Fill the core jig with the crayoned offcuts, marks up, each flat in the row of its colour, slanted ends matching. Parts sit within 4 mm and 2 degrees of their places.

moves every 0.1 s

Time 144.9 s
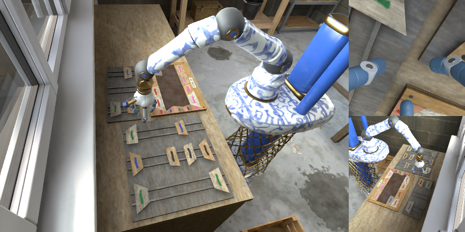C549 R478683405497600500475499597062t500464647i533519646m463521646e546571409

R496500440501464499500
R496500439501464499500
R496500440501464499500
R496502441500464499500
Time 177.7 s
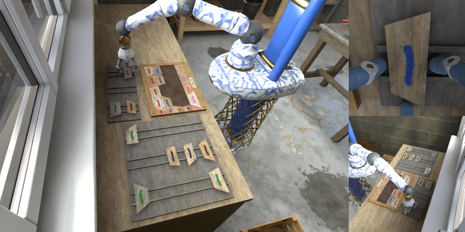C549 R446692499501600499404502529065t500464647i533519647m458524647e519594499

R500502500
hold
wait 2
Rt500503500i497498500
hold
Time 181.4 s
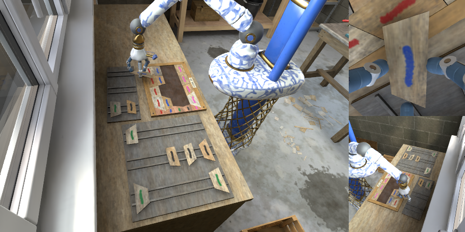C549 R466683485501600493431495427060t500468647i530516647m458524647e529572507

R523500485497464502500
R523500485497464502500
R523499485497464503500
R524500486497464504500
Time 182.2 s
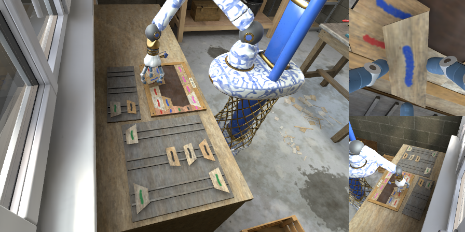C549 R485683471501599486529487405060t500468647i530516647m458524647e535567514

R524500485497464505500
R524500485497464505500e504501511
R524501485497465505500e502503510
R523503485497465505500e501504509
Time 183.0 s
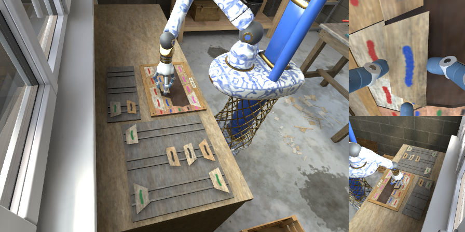C549 R501686459501598480594492465060t500468647i530516647m458524647e536569519

R505503498499494501500
R502501499500498500500
hold
R500499500500500500500
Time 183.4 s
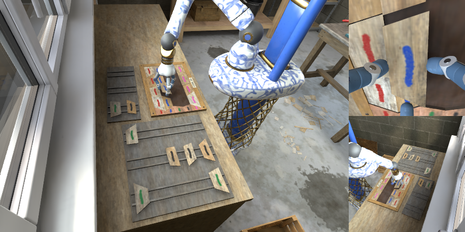C549 R503687459502598480595493471060t500468647i530516647m458524647e536569520

R500500500
hold
hold
hold
R502502502502500501500
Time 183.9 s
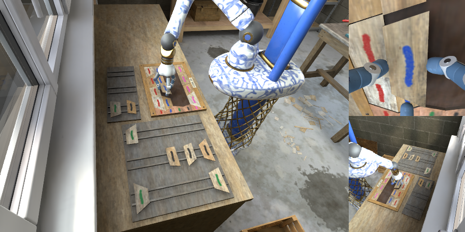C549 R503687458501598480595493471060t500468647i530516647m458524647e536569520

R503505503503500502500
R503507503
R502507502501499500500
R501506501501499500500
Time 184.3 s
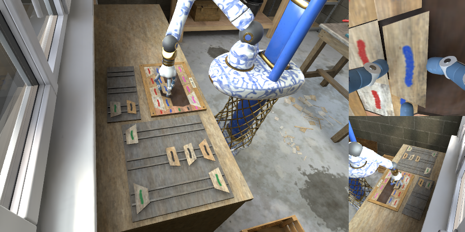C549 R504689460500599483596495471060t500468647i530516647m458524647e535569517

R501504500
hold
R500500500
hold
hold
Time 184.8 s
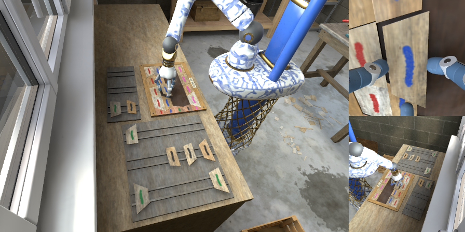C549 R504690460500599484596495472060t500468647i530516647m458524647e535569516

hold
Rt500497500i503502500m496502500
Rt500495500i504503500
Rt500494500i505503500
Rt500498500i502501500
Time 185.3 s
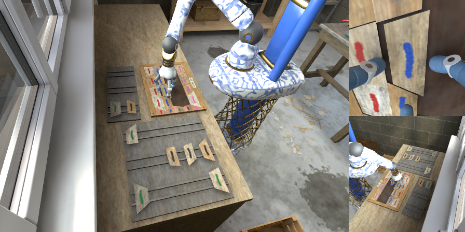C549 R504690460500599484596495472070t500463647i534519647m455526647e535569516

Rt500501500i499500500
hold
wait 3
R499501500498501502500
R497501500496501503500
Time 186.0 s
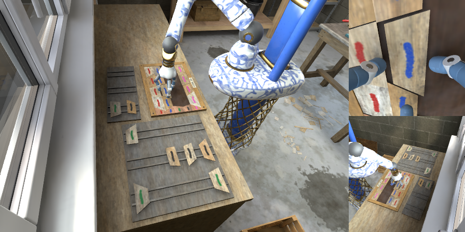C549 R504691460499598483596496471068t500464647i533518647m455526647e535569517

R494501500
R492501499499500501500i499500499
R492501499i499500499
R494500499
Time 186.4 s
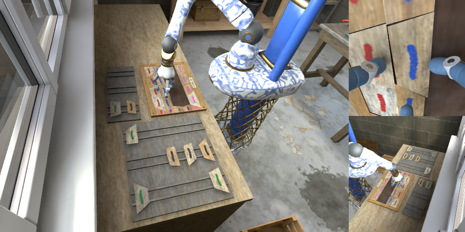C549 R501691459497598480596497471067t500464647i532519646m455526647e534570518

Ri501499500
hold
R502500500i501497501
R503500501i501496501
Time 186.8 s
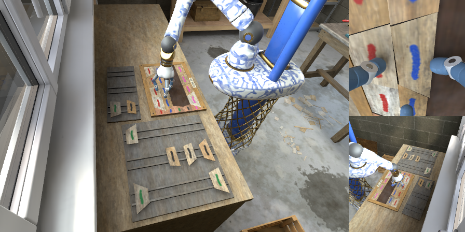C549 R500691459497598480596497471068t500464647i533519646m455526647e534570518

R503499501i501496501
hold
Ri500500501
Ri499503500
Ri498505499
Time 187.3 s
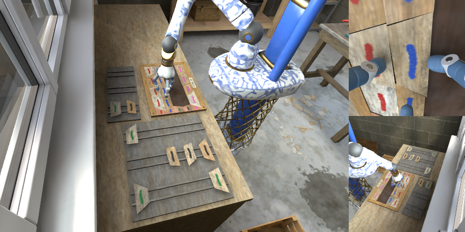C549 R501690460497598480596498471067t500464647i533517647m455526647e535569518

Ri498506498
Ri500501499
R500500500
R500501500i501498501
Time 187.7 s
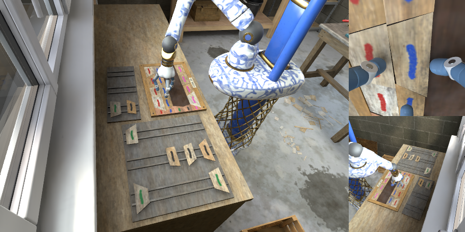C549 R501691460497598480596498471068t500464647i532520646m455526647e535569518

hold
Ri500499500
Ri501498500
Ri501497500
Ri502497500
hold
R499500500499500500500i501500501
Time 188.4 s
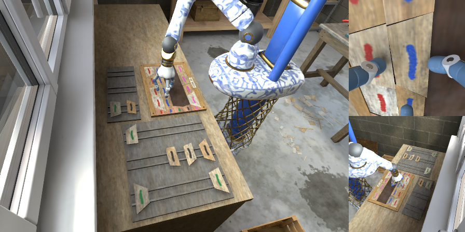C549 R501691460497598480596497471067t500464647i533517646m455526647e535569517

R498500500i501502501
R496501500i500504501
R496501500i499504501
Ri499503500
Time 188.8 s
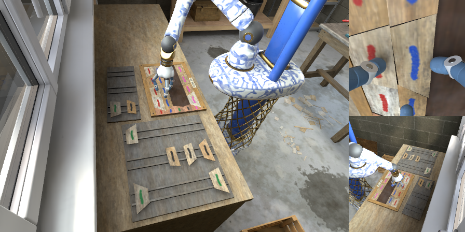C549 R500691460497598480596497471069t500464647i533521647m455526647e534570518

R500501500i498501500
R503501500i498498499
R504500500i498496499
R503500500i499495499
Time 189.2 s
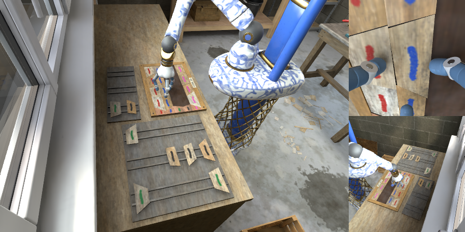C549 R501691460497598480596497471067t500464647i531519646m455526647e535570518

Ri501497500
Ri501500501
Ri502502501
Ri502504501
Ri502505501
R499500500i503505501
R498500500499500501500i503505501
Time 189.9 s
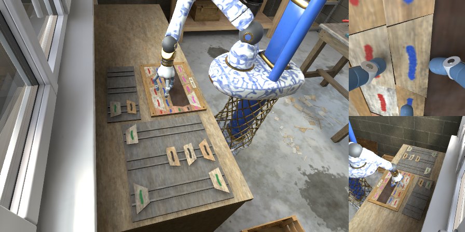C549 R501691460497598480596497471068t500464647i532520647m455526647e535570518

R497501500i503503500
R496501500i503500500
R496502499i503497500
Ri502492500
